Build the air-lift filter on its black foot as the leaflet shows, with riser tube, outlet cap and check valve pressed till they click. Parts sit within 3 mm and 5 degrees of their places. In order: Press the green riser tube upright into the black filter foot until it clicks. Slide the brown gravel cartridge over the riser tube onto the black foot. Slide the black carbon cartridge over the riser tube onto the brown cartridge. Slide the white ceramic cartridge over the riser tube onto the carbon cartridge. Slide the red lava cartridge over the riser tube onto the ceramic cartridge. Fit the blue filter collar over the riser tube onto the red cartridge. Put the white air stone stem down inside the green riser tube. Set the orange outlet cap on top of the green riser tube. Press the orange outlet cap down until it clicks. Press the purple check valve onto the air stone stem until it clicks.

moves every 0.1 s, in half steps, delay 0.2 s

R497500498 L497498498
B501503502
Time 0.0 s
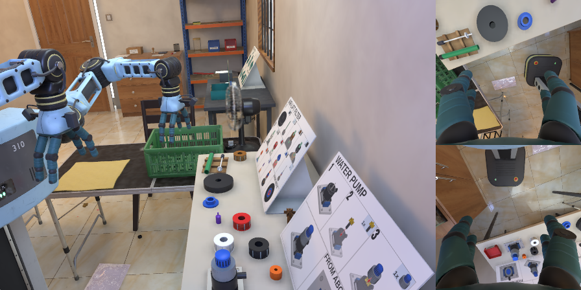C523 R411578422500600500534500594112t519434631i519566631m481566631r481434631e386536351 L457602523500600500465500406112t519566631i519434631m481434631r481566631e387552552

B503510509
B505520517
B507530526
L502504508 B509539534
B511546541
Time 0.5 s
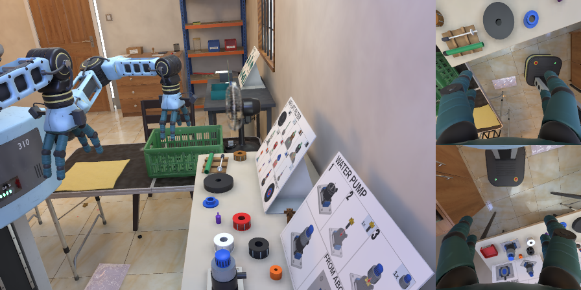C523 R416578430500600501530499595112t519434631i519566631m481566631r481434631e394536359 L457601533500600500469500405112t519566631i519434631m481434631r481566631e386552561

B513552546
B513556549
R497498501 B513559551
B514560552
B514559552
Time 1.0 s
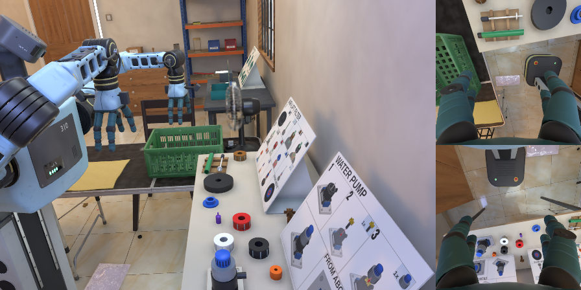C523 R431578468500600500514500599112t519434631i519566631m481566631r481434631e422536393 L455602576500600500486500401112t519566631i519434631m481434631r481566631e380552590

B513556549
B511551544
B510544538
B509536532
B507527524
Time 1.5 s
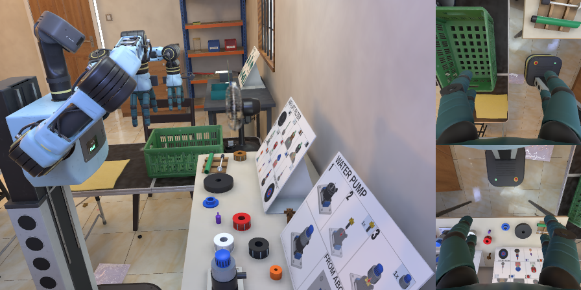C523 R439578505500600500498500600112t519434631i519566631m481566631r481434631e440536425 L446602616500600500502500400112t519566631i519434631m481434631r481566631e370552615

R500500493 B504517515
B502507507
hold
hold
hold
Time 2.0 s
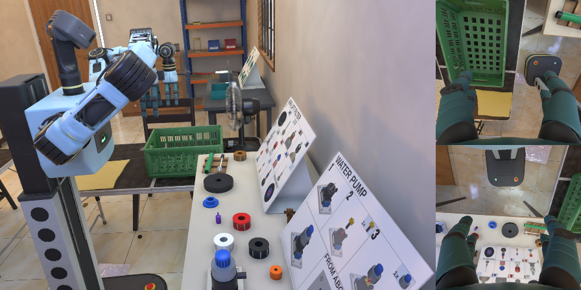C523 R441578520500600500492500600112t519434631i519566631m481566631r481434631e448536443 L440602630500600500508500400112t519566631i519434631m481434631r481566631e364552627

hold
hold
hold
hold
hold
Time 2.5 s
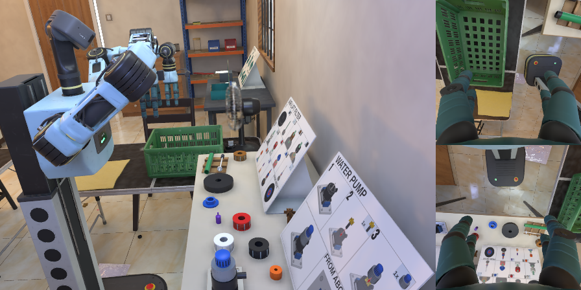C523 R441578519500600500492500600112t519434631i519566631m481566631r481434631e448536444 L440602630500600500508500400112t519566631i519434631m481434631r481566631e364552627

hold
hold
R503508490501510503500t500506500i500494500m500494500r500506500 L509506484500510500500t500494500i500506500m500506500r500494500
R511518481500520504500t500512500i500488500m500488500r500512500 L520516470500522500500t500488500i500512500m500512500r500488500
R519530467499532509500t500511500i500489500m500489500r500511500 L534526450501536503500t500488500i500512500m500512500r500488500
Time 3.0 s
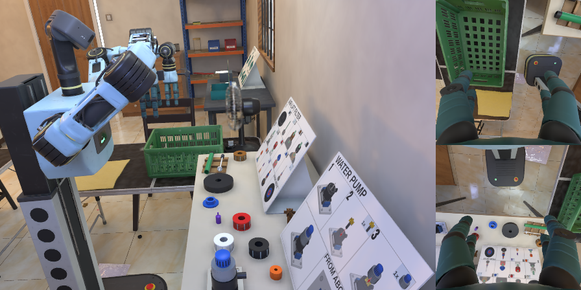C523 R441578519500600500493500600112t519436631i519565631m481565631r481435631e448536444 L440602630500600500507500400112t519564631i519435631m481435631r481565631e364552627

R525538461500542512500t500511500i500489500m500489500r500511500 L543536437501544503500t500489500i500511500m500511500r500489500
R530542457502548513500t500511500i500489500m500489500r500511500 L548540429501550503500t500489500i500511500m500511500r500489500
R531546455502550513500t500511500i500489500m500489500r500511500 L549542427499552502500t500489500i500511500m500511500r500489500
R532546454502552513500t500502500i500497500m500497500r500503500e501524443 L549542424500554500500t500489500i500511500m500511500r500489500
R530546453502552513500t500511499i500482499m500482499r500518499 L548542426500554500500t500489500i500511500m500511500r500489500
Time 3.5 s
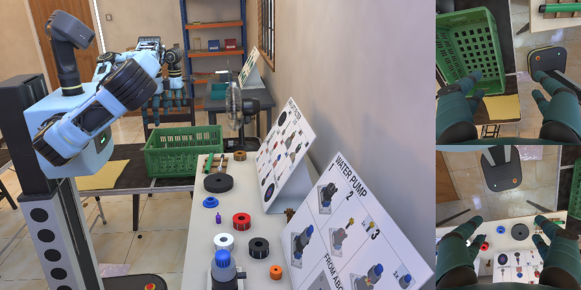C523 R445584513493600501516500599080t519453631i519549632m481549632r481451632e449539437 L448608620498600501482500402080t519547631i519451631m481451631r481549631e372558631

R533544452505552512500t500503500i500496500m500496500r500504500 L546544425500554500500t500489500i500511500m500511500r500489500e596648505
R534544450505552512500t500514499i500480498m500480498r500520498 L546544425500552500500t500488500i500511500m500511500r500489500e596626491
R535544451507550511500t500497500i500504500m500504500r500496500 L545544422500554500500t500495500i500512500m500512500r500488500e586590483
R536544449507550511500 L543542421500554500500t500494500i500505500m500505500r500495500e576558481
R536544449508550509500i500510500m500510500r500490500 L541542422501554498500i500506500m500506500r500494500e567538481
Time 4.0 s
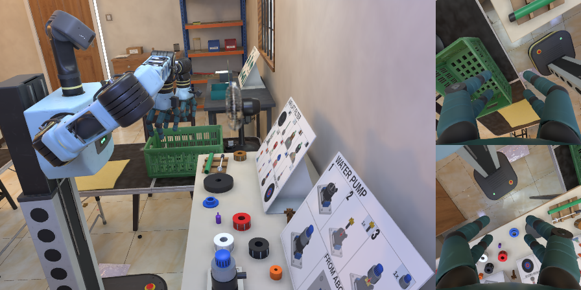C523 R452594504486599509552500585051t519465631i519532631m481532631r481468631e449545423 L458617604498600501445500416044t519529631i519469632m481469632r481531632e393586633

R539544449508552509500 L540542424499554497500t500494498i500507498m500507498r500493498e562524481
R539544449508552509500 L539542425499554497500t500499499i500502499m500502499r500498499e560516480
R543544446508552509500 L539542425498554499500i500501500m500501500r500499500e559514479
R546542445509552508500 L539540425498554499500t500502501e560522472
R546540445510552506500 L538538427497554498500
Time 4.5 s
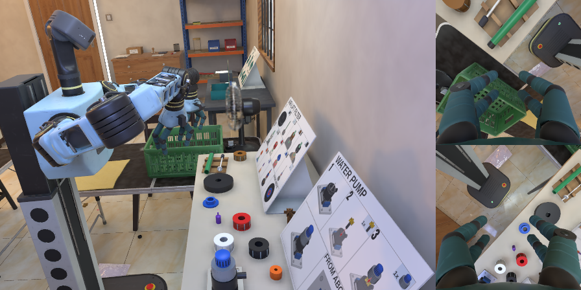C523 R459602495484597519576500565067t519458631i519542631m481542631r481458631e446551413 L465625591498600502421500439033t519524630i519475631m481475631r481525631e403591630

R546540445511552504500 L538536427497554498500e558520469
R548540445511550504500 L535536428497554498500e556516468
R548540445511550504500 L535536428498554499500
R551540444511550504500 L534536430499554497500
R551538444512552503500 L533542431499554497500
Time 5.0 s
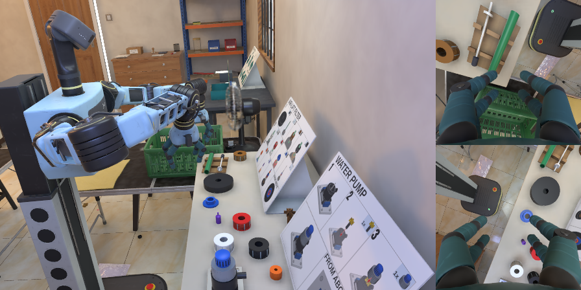C523 R470611484489594532595500532068t519458631i519542631m481542631r481458631e438560399 L473634575499600501403499475035t519526631i519475631m481475631r481525631e417595623

R551536444513552501500 L533546436498552499500
R549536443514552499500 L524552447498542499500
R551534444513552498500 L518550462498530499500
R552536442513552498500 L508538479
R551532444513552498500
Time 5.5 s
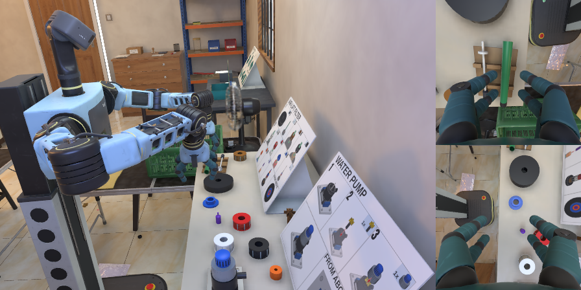C523 R479618474499591542600500501068t519458631i519542631m481542631r481458631e431565393 L479642564499600500400499505035t519526631i519475631m481475631r481525631e424599616

R552532442514552496500
R549532443512552495500
R549532443512552495500
R551530444513552494500e471514486
R551528444511552493500e475510488
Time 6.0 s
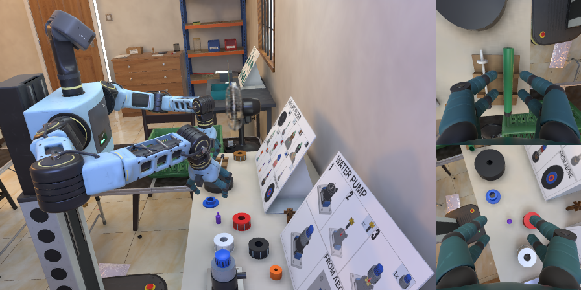C523 R491625462518586547593500463068t519458631i519542631m481542631r481458631e422572386 L480646562500600500400500510035t519526631i519475631m481475631r481525631e425601615

R551526444511550493500
R549526443509550492500
R551526444510552490500
R551524444509552489500
R550524446509552489500
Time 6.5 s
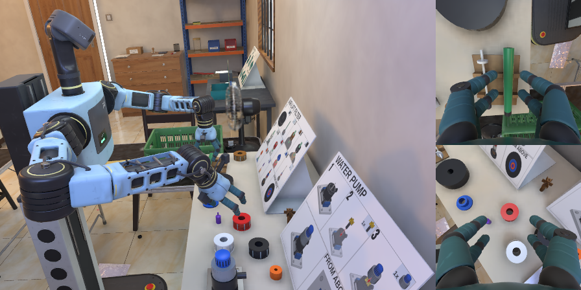C523 R502631450538581544575501434068t519458631i519542631m481542631r481458631e418574384 L480646562500600500400500510035t519526631i519475631m481475631r481525631e425600615

R549526447507552488500
R551528448507552488500
R552534449505552487500
R550538453505548487500
R544542463504540489500
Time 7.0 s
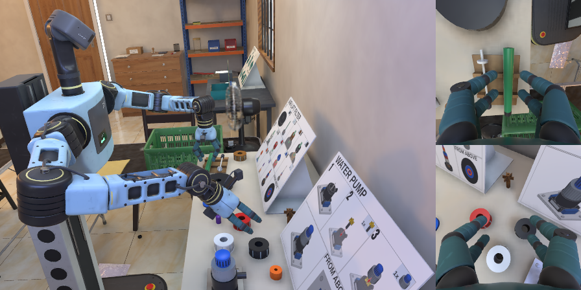C523 R513636439557576531548500412068t519458631i519542631m481542631r481458631e417576384 L480646562500600500400500510035t519526631i519475631m481475631r481525631e425600615

R535542476502528492500
R521532487501516494500
hold
hold
hold
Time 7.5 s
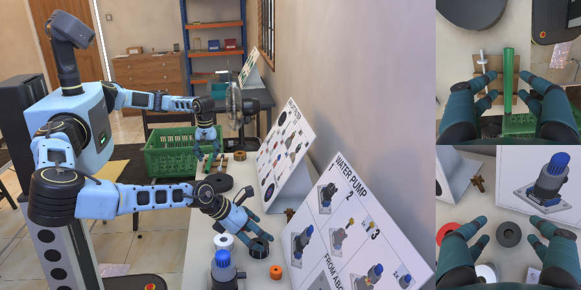C523 R520643434566572522531501405068t519458631i519542631m481542631r481458631e421577385 L480646562500600500400500510035t519526631i519475631m481475631r481525631e425600615

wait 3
R497498501
hold
R497496501
hold
hold
R497498501
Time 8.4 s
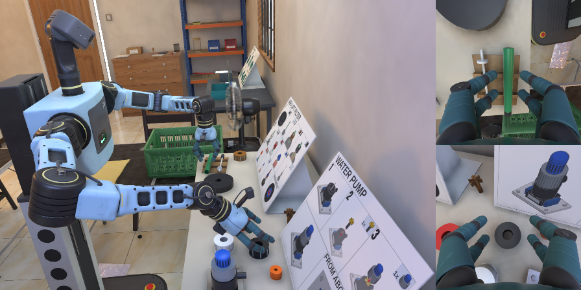C523 R520643433566572521530500405068t519458631i519542631m481542631r481458631e421577385 L480646562500600500400500510035t519526631i519475631m481475631r481525631e425600615

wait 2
L497518501
L497538501t500495500i500505500m500505500r500495500
L497552501
L496550502t500495500i500505500m500505500r500495500
L497534501t500495500i500505500m500505500r500495500
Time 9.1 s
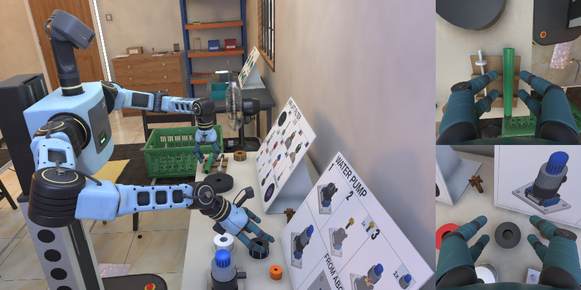C523 R520643433566572521530500405068t519458631i519542631m481542631r481458631e421577385 L480650562500600500400500510028t519522631i519478631m481478631r481522631e425602614

L497518501t500495500i500505500m500505500r500495500
Lt500495500i500505500m500505500r500495500
Lt500495500i500505500m500505500r500495500
Lt500495498i500507497m500507497r500493497
Lt500485493i500523489m500523489r500478489
Lt500477487i500535479m500535479r500466479
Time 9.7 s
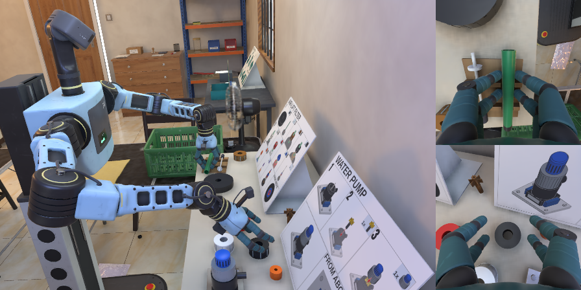C523 R520643433566572521530500405068t519458631i519542631m481542631r481458631e421577385 L480654562500600500400500510017t519516632i519483632m481483632r481516631e424603614

L499498502t500475486i500538475m500538475r500463476
L499482502
L497466501
L497456501t500477488
L497458501
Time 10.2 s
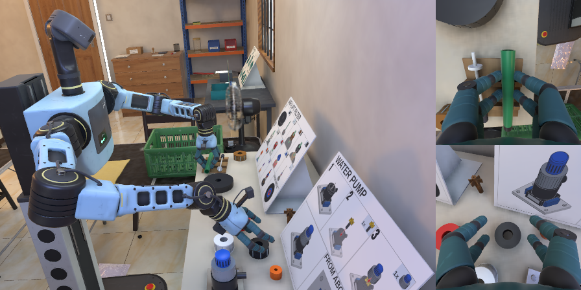C523 R520643433566572521530500405068t519458631i519542631m481542631r481458631e421577385 L480653562500600500400500510013t519514630i519484631m481484631r481514630e424602614

L497468501
hold
hold
hold
hold
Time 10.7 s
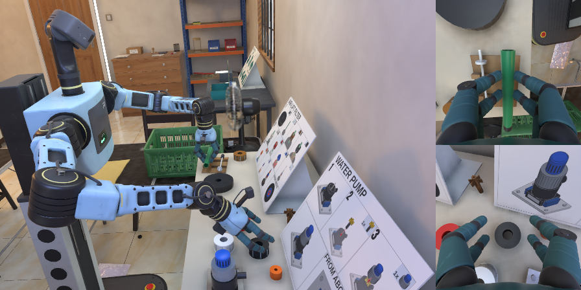C523 R520643433566572521530500405068t519458631i519542631m481542631r481458631e421577385 L480647562500600500400500510013t519514630i519484631m481484631r481514630e425601615

L499480497495496497500
L501462491489488496500
L500446484480480491500
L501444478473472487500
L502448473468468484500
L501454470464466482500
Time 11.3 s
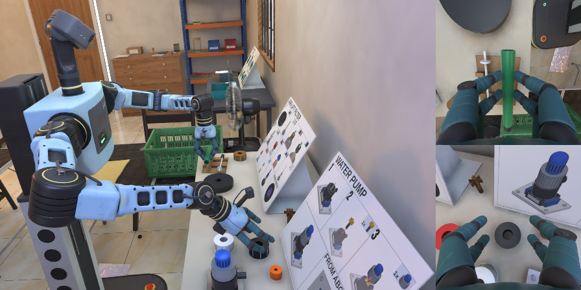C523 R520643433566572521530500405068t519458631i519542631m481542631r481458631e421577385 L480641560503600494400503503013t519514630i519484631m481485631r481514630e423599616

L502458469464466482500
L505460468464468479500
L507462467464470479500
L509462464463472476500
L510464462460472477500
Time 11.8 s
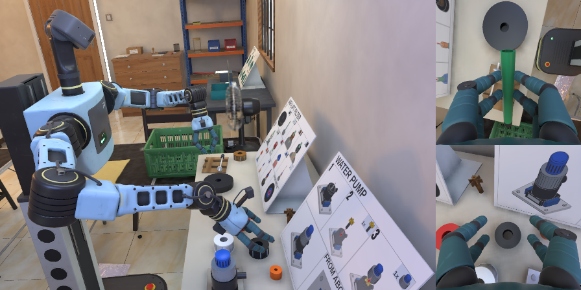C523 R520643433566572521530500405068t519458631i519542631m481542631r481458631e421577385 L481633554519595473403513479013t519514630i519484631m481485631r481514630e417599621

L510468462458474476500
L509470461457476478500
L504474461456478479500
L498478460455478481500
L495480460454478480500
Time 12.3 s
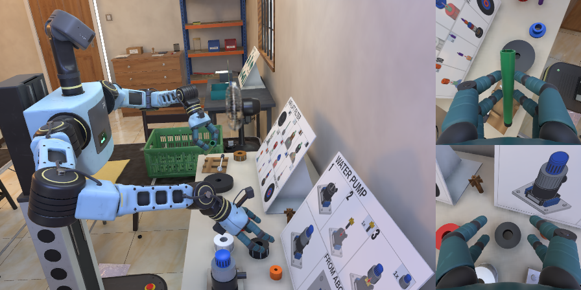C523 R520643433566572521530500405068t519458631i519542631m481542631r481458631e421577385 L484626546539581455411519457013t519514630i519484631m481485631r481514630e410601624

L491484460454480480500
L490484462454482480500
L492486463455486478500e457524503
L497484466453488477500i500538474m500538475r500465478
L503486467454492476500
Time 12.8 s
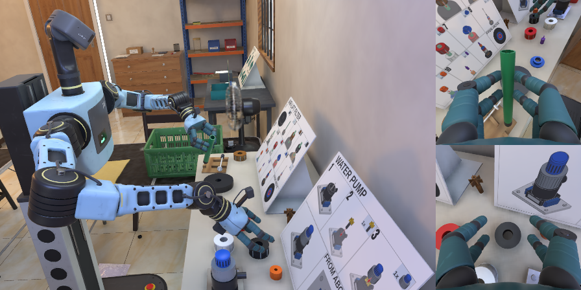C523 R520643433566572521530500405068t519458631i519542631m481542631r481458631e421577385 L484622538553561442420514442013t519514630i519484631m481485631r481514630e403602626

L508484470452496475500
L514488471453500473500
L518490473453502473500
L520496474456504472500
L522506478458504473500
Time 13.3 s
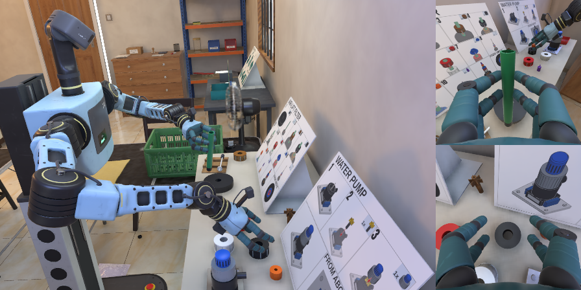C523 R520643433566572521530500405068t519458631i519542631m481542631r481458631e421577385 L485619531564528429425505435013t519514630i519484631m481485631r481514630e396610624

L519520483466504478500
L516532493478502487500
L507530500488500493500
hold
hold
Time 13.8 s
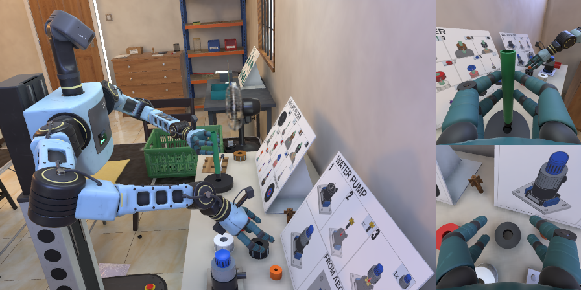C523 R520643433566572521530500405068t519458631i519542631m481542631r481458631e421577385 L490621527564501423423501436013t519514630i519484631m481485631r481514630e402609624

hold
Lt500478489
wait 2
L499500497
L503502495
L503506495
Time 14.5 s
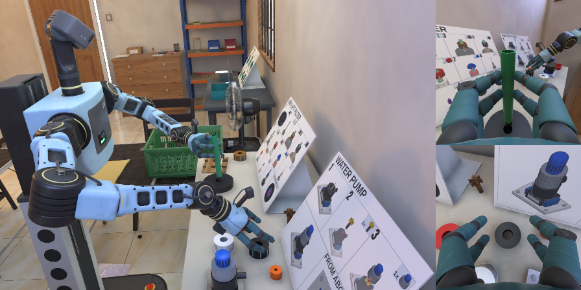C523 R520643433566572521530500405068t519458631i519542631m481542631r481458631e421577385 L490622527564500423423500436013t519514630i519484631m481485631r481514630e402608624

hold
L498506499
L497506501
L497508501
L497510501
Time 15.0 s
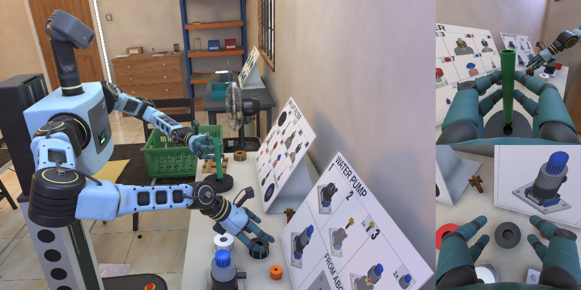C523 R520643433566572521530500405068t519458631i519542631m481542631r481458631e421577385 L490624526564500423423500436013t519514630i519484631m481485631r481514630e403609623

hold
hold
L499510502
hold
hold
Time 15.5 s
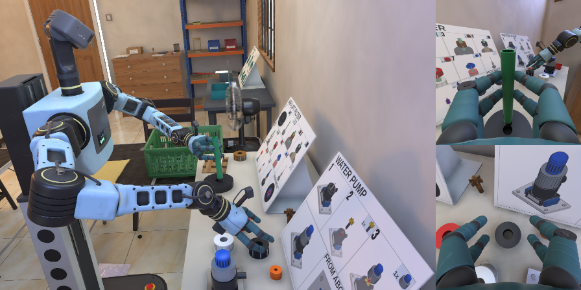C523 R519643433566572521530500405068t519458631i519542631m481542631r481458631e421577386 L490624526564499423423501436013t519514630i519485631m481485631r481514630e403609623

hold
L499502502
L499496502
L499494502504500505500
L497494501508500507500
L496494502509500508500
L495496501509500508500
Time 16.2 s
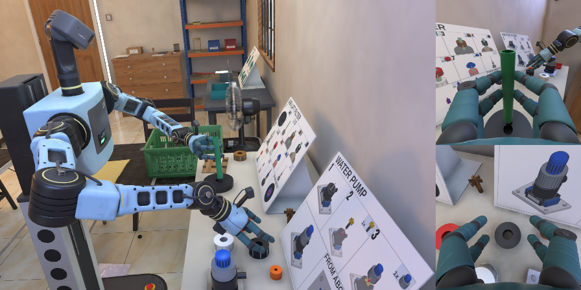C523 R520643433566572521530500405068t519458631i519542631m481542631r481458631e421577385 L490624526564502423423500436013t519514630i519484631m481485631r481514630e403609623

Li500539473m500538474
L497500501
L497506501
L497512501
hold
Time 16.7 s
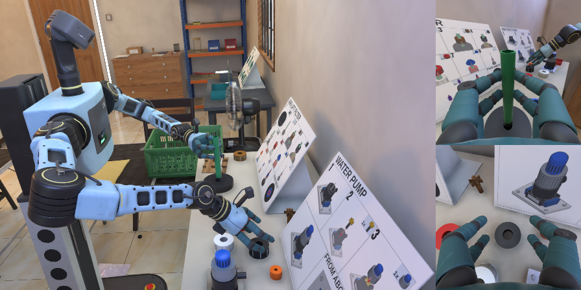C523 R520643433566572521530500405068t519458631i519542631m481542631r481458631e421577385 L490624527564507424423500436013t519514630i519485631m481485631r481514630e401610623

hold
L500510500
hold
hold
hold
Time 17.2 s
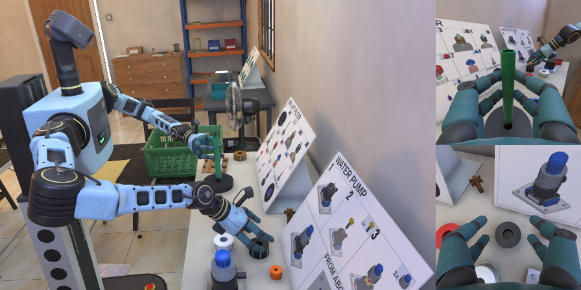C523 R519643433566572521530500405068t519458631i519542631m481542631r481458631e421577386 L490624526564506424423501436013t519514630i519485631m481485631r481514630e402610623

L499504502
L499498502
L500498500
hold
hold
L498502499
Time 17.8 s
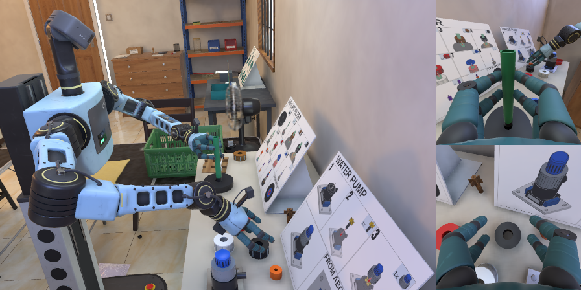C523 R520643433566572521530500405068t519458631i519542631m481542631r481458631e421577385 L490624527564507424423500436013t519514630i519485631m481485631r481514630e402610623

L498506499t500479490
L498510499
L497510501
hold
L499510502
hold
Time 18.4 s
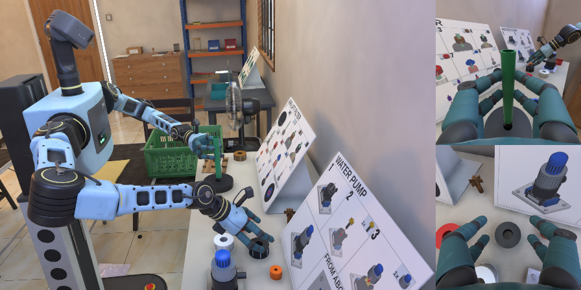C523 R519643433566572521530500405068t519458631i519542631m481542631r481458631e421577385 L490624526564506424423501436013t519514630i519485631m481485631r481514630e402610623

hold
hold
L500504500
L499498502
L496498502
L494498506
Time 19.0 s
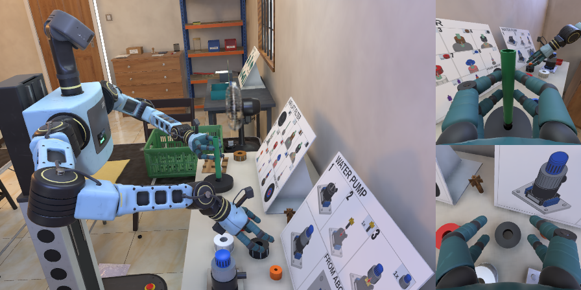C523 R519643433566572521530500405068t519458631i519542631m481542631r481458631e421577386 L490624526564507424423501436013t519514630i519485631m481485631r481515630e402610623

L494500506
L494502506
L496506502
L496510502
L497510501
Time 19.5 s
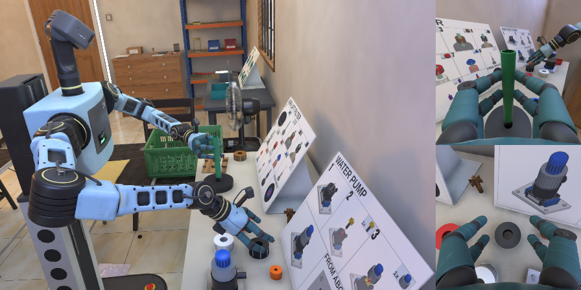C523 R519643433566572521530500405068t519458631i519542631m481542631r481458631e421577385 L490624527564507424423500436013t519514630i519485631m481485631r481515630e401609623

hold
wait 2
L499504502
L499500502
L495498504
L494498506
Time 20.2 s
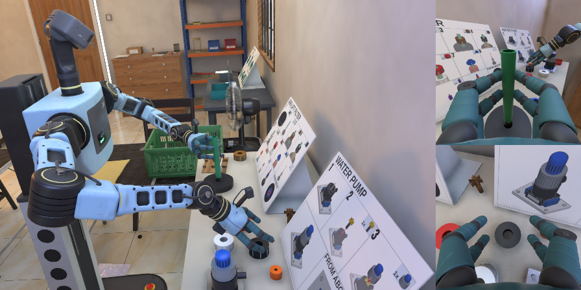C523 R519643433566572521530500405068t519458631i519542631m481542631r481458631e421577386 L490624527564506424423501436013t519515630i519485630m481485631r481515630e401609624

L493500505
L494502503
L496504502
L497508501
L497508501
